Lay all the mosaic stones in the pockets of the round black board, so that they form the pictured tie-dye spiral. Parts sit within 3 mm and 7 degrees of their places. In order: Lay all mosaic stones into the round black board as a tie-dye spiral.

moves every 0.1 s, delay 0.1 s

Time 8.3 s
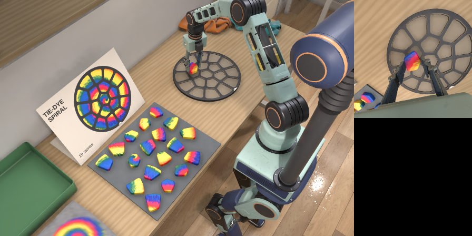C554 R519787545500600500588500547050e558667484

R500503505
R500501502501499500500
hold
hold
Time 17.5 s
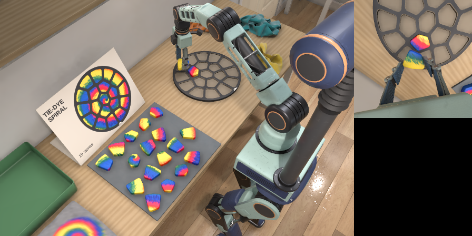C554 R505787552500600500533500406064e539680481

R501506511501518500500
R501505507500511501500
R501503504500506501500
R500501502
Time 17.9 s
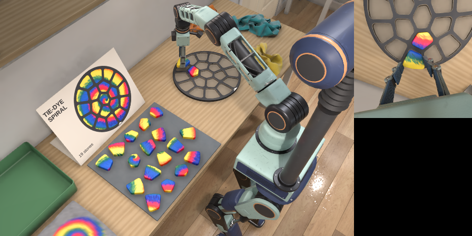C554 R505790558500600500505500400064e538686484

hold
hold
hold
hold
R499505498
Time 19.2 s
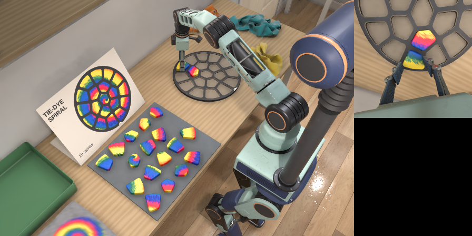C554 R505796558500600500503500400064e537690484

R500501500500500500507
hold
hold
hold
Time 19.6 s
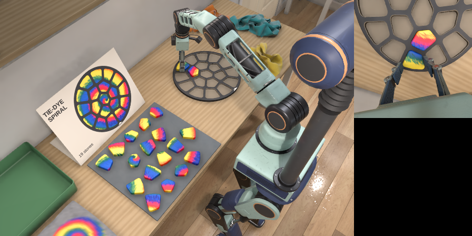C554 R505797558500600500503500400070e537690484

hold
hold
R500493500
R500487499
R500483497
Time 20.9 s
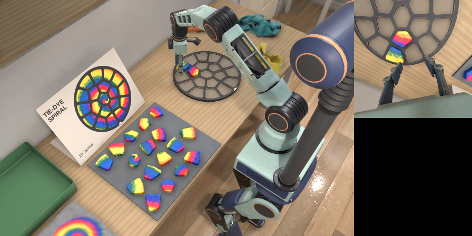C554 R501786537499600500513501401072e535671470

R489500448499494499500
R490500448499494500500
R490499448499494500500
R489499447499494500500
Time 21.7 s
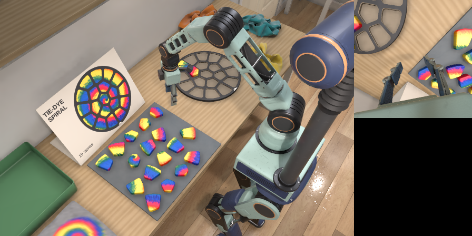C554 R491786491500600501532501405072e533655444

R489500448499494500500
R489500448499494500500e502492478
R489500448500494500500e502494478
R489500447500494500500
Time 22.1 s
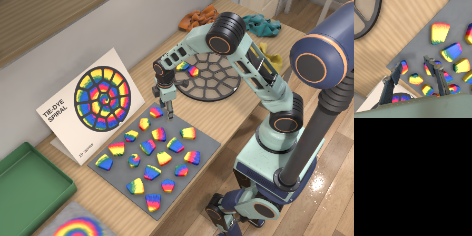C554 R487786468500600500540500408072e533651433

R489500447499494500500
R489500447499494500500
R489500447499494499500
R489500447500494500500
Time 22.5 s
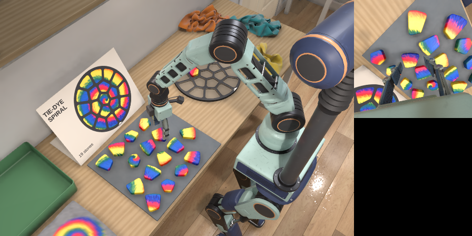C554 R482786445500600500548500412072e534649422

R489500448500494500500
R490501451499494500500
R490504455499494500500
R491506462500494500500
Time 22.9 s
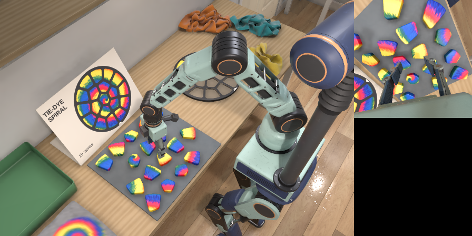C554 R477786422500600500556500417072e533650411

R494508469500494500500
R495509477499495500500
R497508485499497500500
R498506492500498501500
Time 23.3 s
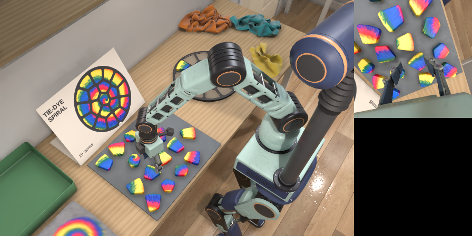C554 R475789409500600501562500422072e531653404

R499504496500499501500
R500502498
hold
hold
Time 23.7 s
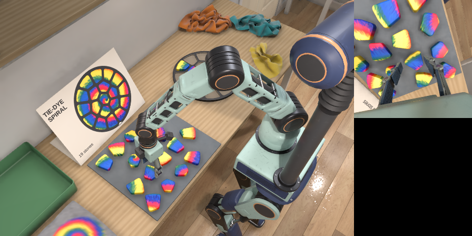C554 R474791406500600500564500423072e530654403

hold
hold
R499506499
R498512498500499500500
R498513498
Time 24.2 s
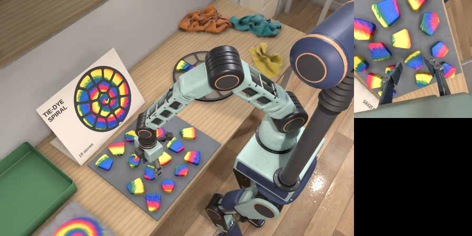C554 R474792406500600500564500423072e529655403

R499509499
R501505500
R501503500
hold
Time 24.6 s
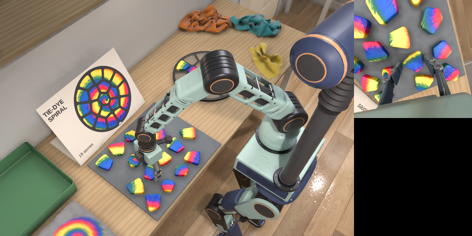C554 R473796405500600500565500424072e527657402

hold
R500500501500500500488
hold
hold
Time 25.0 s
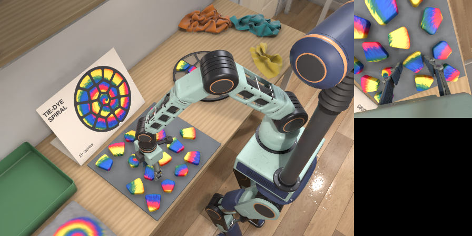C554 R473797405500600500565500424071e526657402

hold
hold
hold
R499493500
R500486500
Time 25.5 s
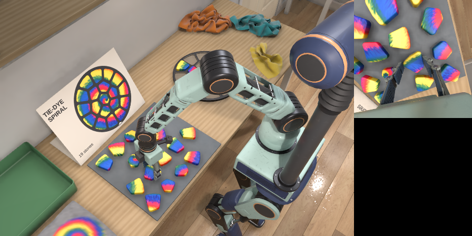C554 R473797405500600500565500424062e526657403

R501482501500497500500
R503482504500492500500
R505485511500484500500
R510489519500477499500
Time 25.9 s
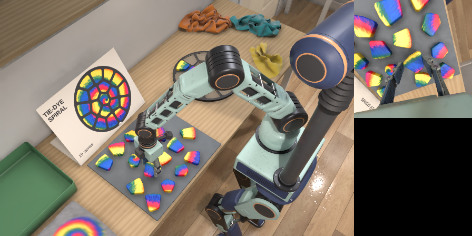C554 R474790406500600500569500428062e530653404

R514492529500471499500
R517494534499468500500
R520497539499467500500
R521499543500467499500
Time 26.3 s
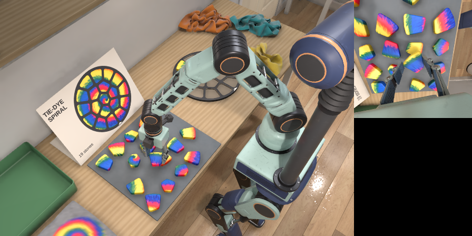C554 R479786418500600500592500461062e535648414

R521500544500467499500
R521500543500467500500
R521500544500467500500
R521500543500467499500
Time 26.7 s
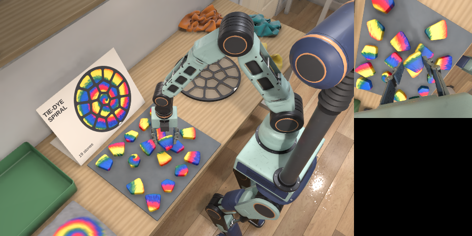C554 R488786437500600500599500511062e540645428

R521500544500467499500
R520499544500467500500
R521500544500466500500
R521500543500467500500
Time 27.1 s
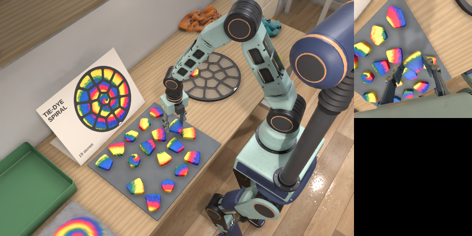C554 R497786456500600499582500557062e546644442

R520500543501467500500
R520500544501467500500e521503532
R520500544500466500500e522505532
R520500544500467500500
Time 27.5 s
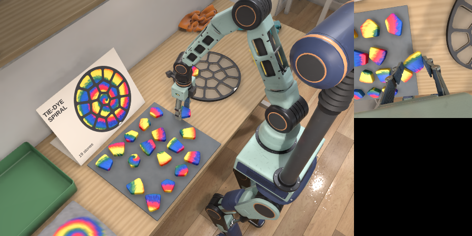C554 R506786475500600500544500590062e554645455

R520500543500467500500
R519500542500467500500
R519502540500467500500
R517503537501467500500
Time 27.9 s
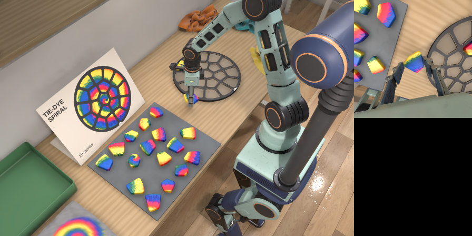C554 R514786492500600499502501600062e564649467

R514504532501468501500
R511505525500470500500
R508507517500476500500
R505506512501481500500
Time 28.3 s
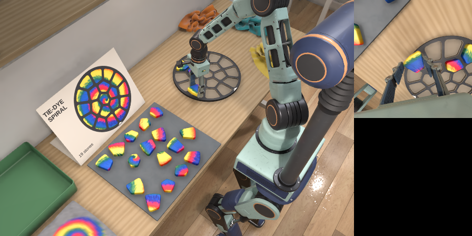C554 R522788509500600499450501587062e572654477

R503505508501488500500
R502503504501494500500
hold
R500500500
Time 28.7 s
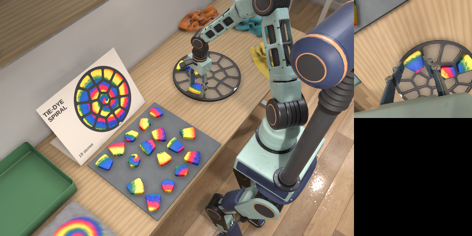C554 R523790512500600500434500575062e574656480

hold
hold
hold
R502505500
R503511501499499500500
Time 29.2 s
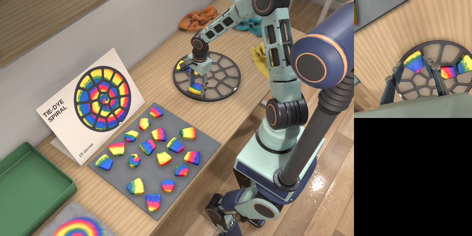C554 R523790513500600501433500575062e574656480

R502512501
R500509501500500501500
R499507499
R500505499
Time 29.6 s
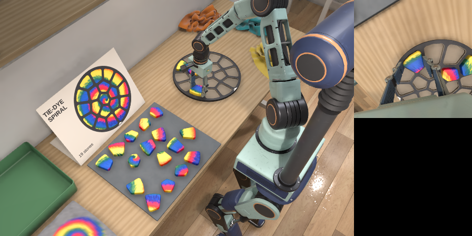C554 R524795513500600500433500574062e573659483

R500503500
R500502500
hold
R500501500500500500507
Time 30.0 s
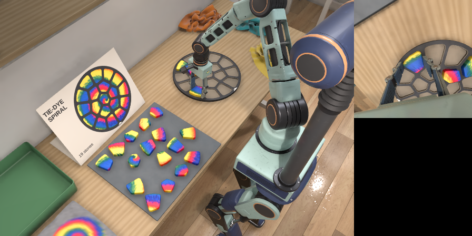C554 R524796513500600500433500574062e573660483

hold
hold
hold
hold
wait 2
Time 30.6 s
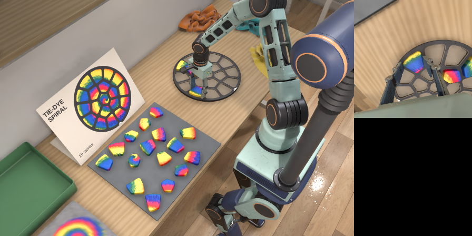C554 R524797513500600500433500574063e573660484

hold
hold
hold
R500494500
R500487500
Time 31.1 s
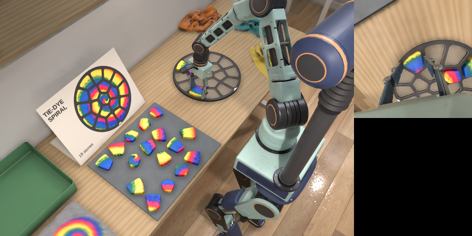C554 R524797513500600500433500574070e573660484

R499484498500502500500
R498484495500504500503
R494486488500509499500
R489488480500513499500
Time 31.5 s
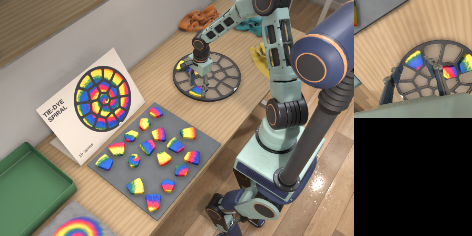C554 R524791512500600500435500576070e574656480

R484491471500515500500
R480493464500517500500
R478496459499518500500
R476499455499518500500
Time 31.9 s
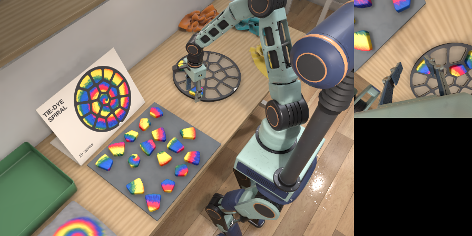C554 R517786500500600500454500589072e568651472

R476500455500517500500
R476500454500518499500
R476500454499518500500e479497480
R476500454499518500500e481498480
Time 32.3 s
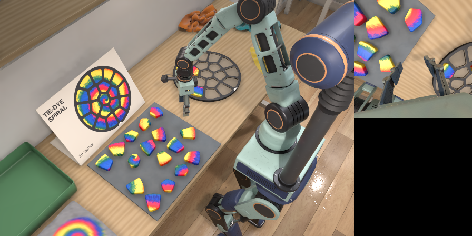C554 R505786477500600500483500598073e558647462

R476499455500518500500e480499478
R475500454500517500500e479499476
R476500454499517500500
R476500454499518500500
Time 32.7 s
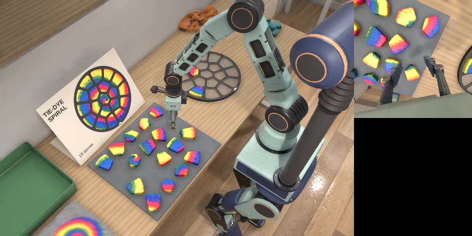C554 R494786457500600500509500600072e549647452

R475500455500518500500
R475500455500518500500
R475500454500518500500
R476500455500517500500
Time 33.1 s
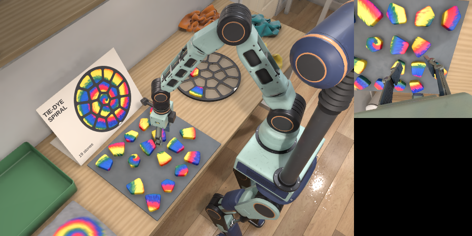C554 R484786437501600500536500593072e539648440

R475500453499517501500
R475500455500517501500
R475500455500518500500
R475501454500518500500
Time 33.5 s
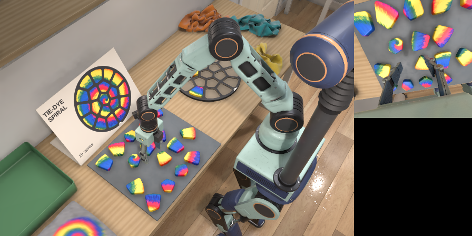C554 R473786417500600500559500580072e532651428

R477502458500517501500
R479503460500517501500
R482506466500517501500e488514481
R485508473499516501500e489513485
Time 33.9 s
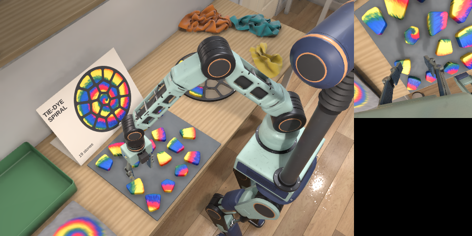C554 R463787398500600500579499562072e525656415

R489509482499513501500e492511487
R493508487500510501500e493509490
R496507492500506500500e495506494
R497504496500503500500
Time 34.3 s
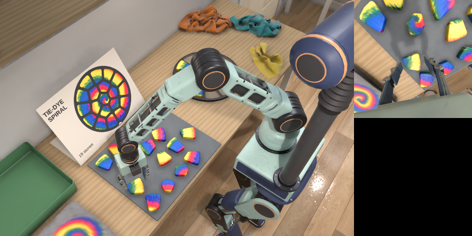C554 R459791391500600500589500546073e521662409

R499502499
R500501499
hold
hold
hold
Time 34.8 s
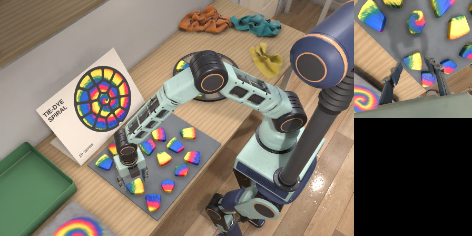C554 R458792390500600500589500545072e520663408

R499504500
R498509500
R498511500500501500500
R499509500
R500506500
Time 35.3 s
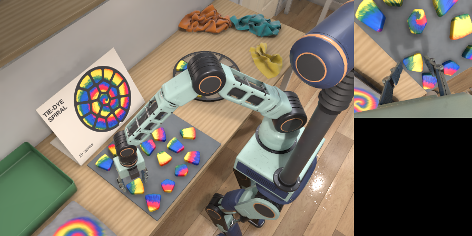C554 R458794390500600500589500545072e519665408

R500503500
R500501500
R501500500500500500487
hold
R500500500
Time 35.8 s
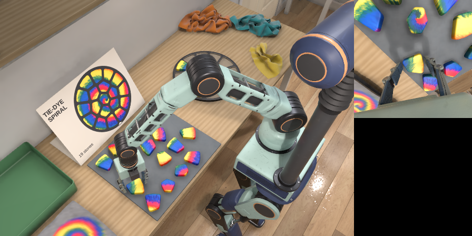C554 R458796390500600500590500544073e518666408

hold
hold
hold
hold
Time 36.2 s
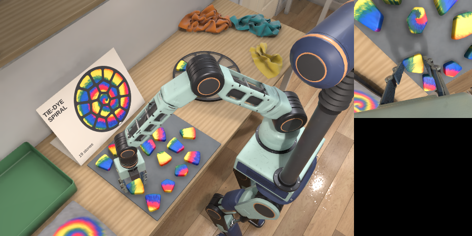C554 R458796390500600500590500544062e518666408

hold
R500493500
R500486500
R500482502499498500500
R502482505500496500500
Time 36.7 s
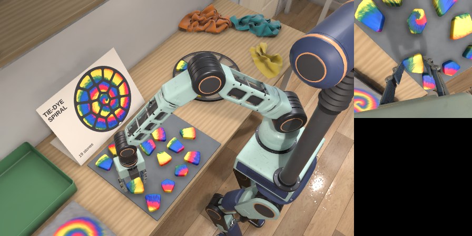C554 R458794390500600500590500544062e519664408

R504485514500493500500
R507488523500491500500
R511492534500488500500
R514495540500486500500
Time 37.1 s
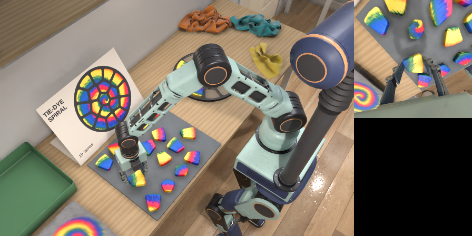C554 R460787396500600500585500553062e523659413

R516498547500486499500
R516499550500487499500
R517500550500487500500
R517500550500486500500
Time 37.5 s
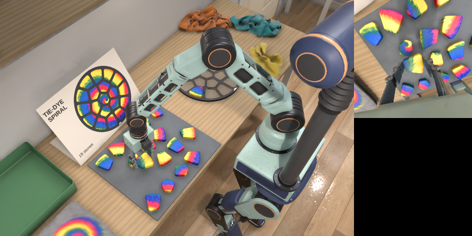C554 R466786415500600500572500569062e528654424

R517500551500486500500
R517500552500486499500
R517500551500486499500
R517500550500486500500
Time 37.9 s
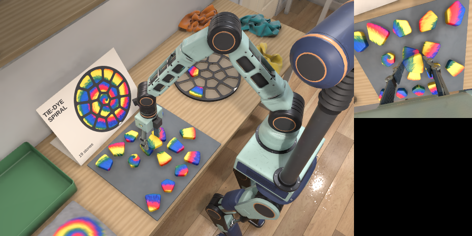C554 R474786438500600500556500583062e533652438

R516500550501487500500
R516500551501487500500
R516500551500486500500
R517500551500486500500
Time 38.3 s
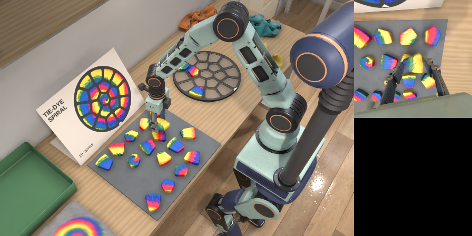C554 R480786457500600500540500591062e539652450

R517500550500486500500
R517500550501486500500
R516500550501487500500
R516500550500487500500
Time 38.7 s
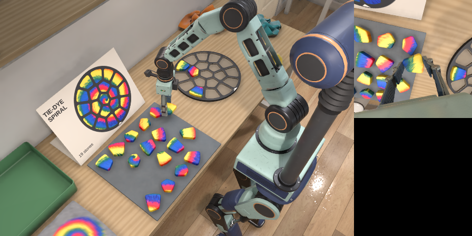C554 R488786482500600500517500599062e546654462

R516500551500486500500e518512529
R516500551501486500500
R516500550501487500500
R516500550501486500500
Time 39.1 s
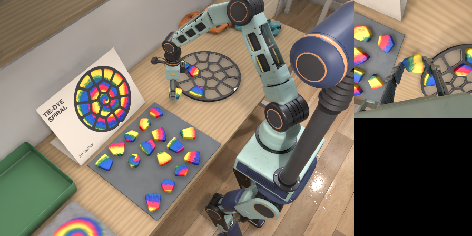C554 R495786504500600500497500600062e554659474

R516501550501486500500
R516500550500486500500
R516500551500486500500
R516500551501486500500
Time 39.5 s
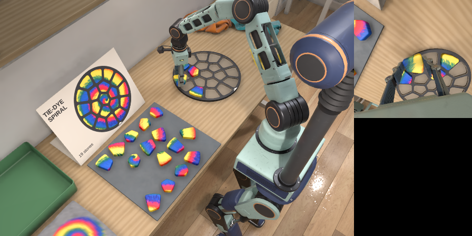C554 R503786526500600499476501597062e560666484

R516501550501486501500
R515501550501487501500
R515502548501487500500
R513502544501486500500
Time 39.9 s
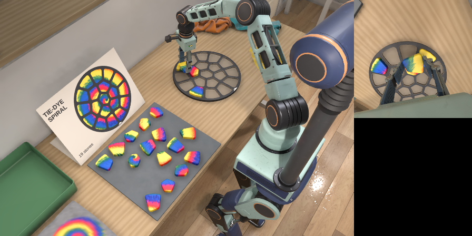C554 R510786548500600499456501590062e565677493

R511504537501486500500
R509506530501488500500
R506507522501490500500
R504506515501492500500
